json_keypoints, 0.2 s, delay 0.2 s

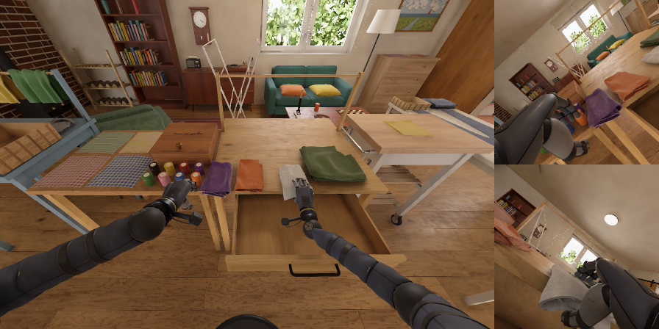R 665 -236 803, 82 0 -57, 57 0 82, 68, tips 15 7 124, 21 89 126, 4 90 125, -12 92 122, -27 83 109. L 502 198 956, 42 -4 -91, -90 6 -43, 42, tips 15 -18 124, 21 -75 126, 4 -75 125, -13 -76 122, -28 -78 109. Base. Head 0 41. Camera 134 0 1437, 75 0 -66, 0 -100 0
{"right": {"points": [566.1, -236.6, 871.8, 639.5, -236.5, 767.1, 689.8, -236.2, 839.6], "thumb": [15.1, 6.6, 124.3], "index": [21.0, 89.3, 125.6], "middle": [3.6, 90.4, 125.3], "ring": [-12.3, 91.7, 121.7], "little": [-26.8, 82.8, 109.3]}, "left": {"points": [451.2, 202.2, 1064.3, 473.9, 199.9, 942.4, 530.2, 196.1, 968.9], "thumb": [15.5, -17.9, 124.4], "index": [20.6, -75.0, 125.5], "middle": [4.3, -75.5, 125.3], "ring": [-12.9, -76.2, 121.7], "little": [-27.5, -78.1, 109.0]}, "base": [0.0, 0.0, 0.000], "head": [0.000, 0.722]}

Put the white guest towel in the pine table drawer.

{"right": {"points": [555.4, -237.0, 876.4, 634.6, -237.0, 780.0, 673.5, -236.7, 836.0], "thumb": [15.1, 15.0, 124.3], "index": [21.0, 79.9, 125.6], "middle": [3.6, 79.3, 125.3], "ring": [-12.3, 78.1, 121.7], "little": [-27.6, 78.3, 109.2]}, "left": {"points": [451.3, 202.3, 1064.2, 474.0, 199.9, 942.4, 530.2, 196.2, 968.8], "thumb": [15.3, -18.0, 124.4], "index": [21.3, -75.8, 124.8], "middle": [4.4, -75.5, 125.1], "ring": [-12.6, -75.7, 121.7]}}
